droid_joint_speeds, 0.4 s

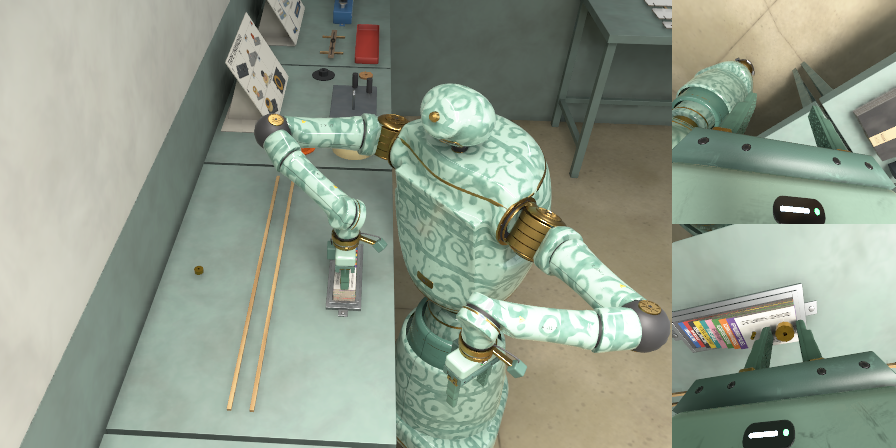R joints 114 28 -111 131 -115 85 -65, 350 -91 75, 0 0 -100, 62 78 0, 33. L joints 129 79 -111 122 136 -114 -9, 400 369 162, 0 0 -100, 100 0 0, 73. Torso joints 261. Base. Camera 1103 860 1251, -47 -62 -64, -80 60 1

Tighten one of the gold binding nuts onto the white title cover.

[-0.10, 0.03, 0.10, 0.00, -0.09, 0.14, 0.86, 1.00, 0.00, 0.00, 0.00, 0.00, 0.00, 0.00, 0.00, 0.33, 0.000, 0.000, 0.000, 0.000]
